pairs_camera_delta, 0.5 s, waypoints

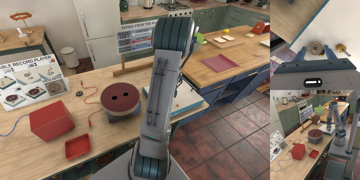R 207 81 819, 0 68 73, 30 -70 65, 66. Base. Camera 735, 0 -68 -73

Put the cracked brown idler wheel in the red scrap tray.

position x=+0 y=+0 z=+1 grip=-25
